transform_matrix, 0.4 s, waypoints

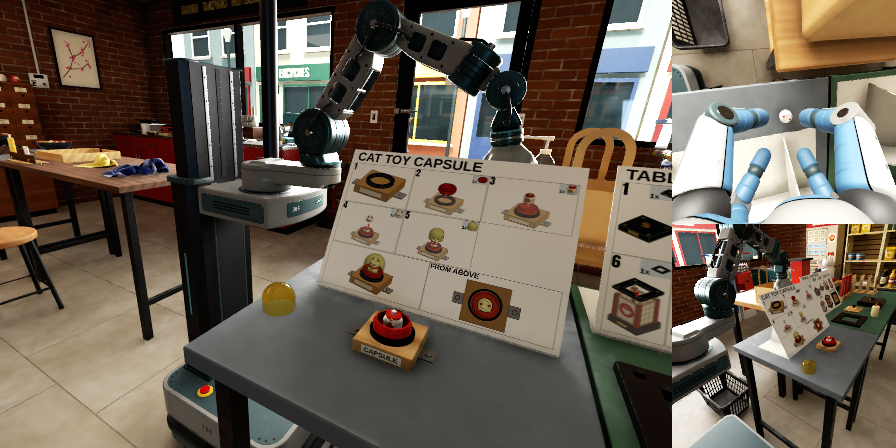R 681 54 134, 19 4 -98, 64 -77 9, 57, tips 0 -38 158, 39 0 157, 0 38 158, -38 0 158. Base. Camera 688 -718 324, -46 84 -30, 87 49 4
matrix: 0.747 0.637 0.188 0.681 0.642 -0.766 0.044 0.054 0.172 0.088 -0.981 0.134; gripper: 0.057; thumb: 0.000 -0.038 0.158; index: 0.039 0.000 0.157; middle: 0.000 0.038 0.158; ring: -0.038 0.000 0.158
base: 0.000 0.000 0.000

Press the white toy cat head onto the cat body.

matrix: 0.724 0.690 0.001 0.703 0.690 -0.724 -0.005 0.039 -0.003 0.005 -1.000 0.051; thumb: 0.000 -0.039 0.158; index: 0.038 0.000 0.157
